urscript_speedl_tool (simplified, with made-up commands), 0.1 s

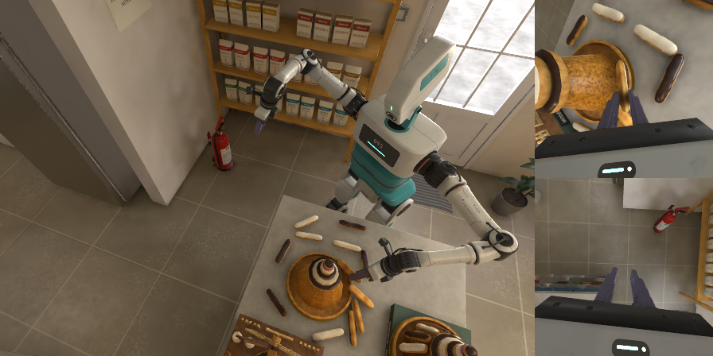R -43 962 945, -23 97 11, 45 0 89, 32. L 341 1205 371, -46 89 8, 81 37 46, 22. Base. Camera 1276, -1 82 58, 100 1 0

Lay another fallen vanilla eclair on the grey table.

right: speedl(in_tool([0.000, 0.000, 0.000, 0.00, 0.00, 0.00]), a=5)
right: rq_move(192)
left: speedl(in_tool([-0.025, 0.029, -0.074, 0.00, 0.00, 0.00]), a=5)
left: rq_move(218)
set_base([0.000, 0.000, 0.00])
